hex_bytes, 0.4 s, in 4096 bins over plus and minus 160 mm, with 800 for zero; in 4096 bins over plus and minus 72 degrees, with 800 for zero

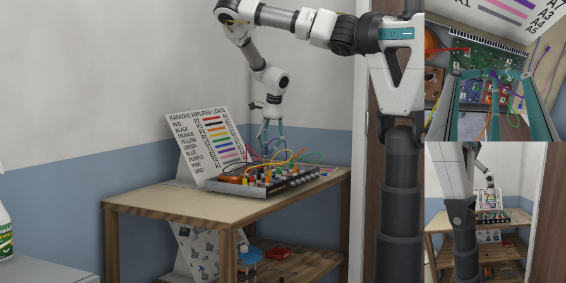R 209 392 2383, -10 96 26, 74 -10 66, 3, tips 0 -15 198, 3 2 198, -4 2 198. Base. Camera 1345, 0 15 99, 100 0 0

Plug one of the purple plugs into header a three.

75D77A9E37E97B5724D37800800800800800800800800800800800800
